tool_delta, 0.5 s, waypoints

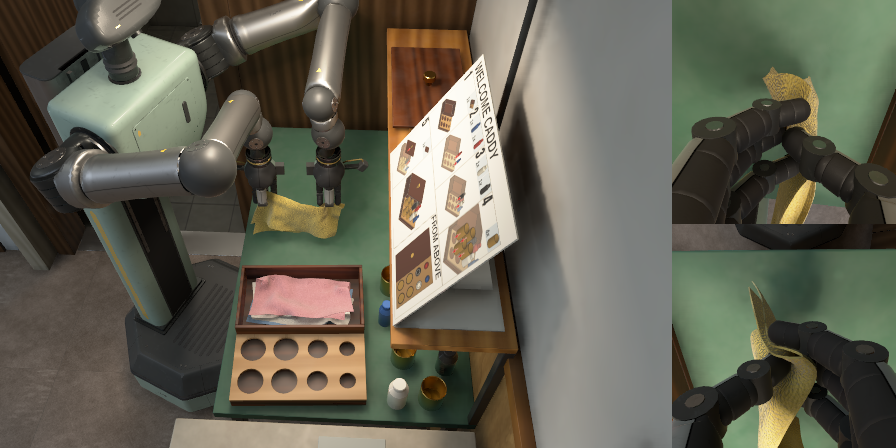R -185 1122 970, -1 100 2, -2 -2 100, 0, tips 0 -5 141, 23 0 143, 0 12 147, -23 1 143. L -21 1121 969, -1 100 1, 4 1 -100, 0, tips 0 8 142, 23 7 142, 0 -7 149, -23 7 143. Base. Camera 2065, 0 78 62, 100 0 0

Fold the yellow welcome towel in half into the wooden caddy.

R498480483501500501500t500509495i500500499m500487495r500499499 L501522477499500501500t500488494i500500500m500518492r500503498 B500500500
